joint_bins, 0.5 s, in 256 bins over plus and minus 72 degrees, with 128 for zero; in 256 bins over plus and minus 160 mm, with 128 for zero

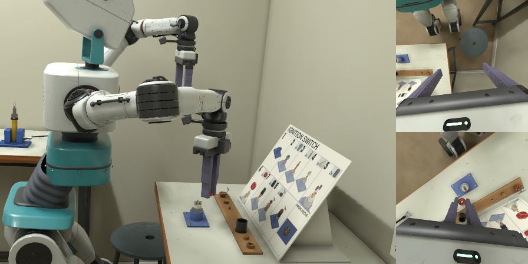R joints 123 63 -119 119 -77 84 -81, 389 -287 99, 0 -1 -100, 73 68 0, 22. L joints 141 37 -112 97 -50 97 -125, 402 180 297, 0 0 -100, 0 100 0, 128. Torso joints 284. Base. Camera 14 -1449 540, 27 94 -22, 96 -25 8

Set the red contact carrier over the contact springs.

129 123 123 137 126 120 163 35 128 128 128 128 128 128 128 255 129 128 128 128
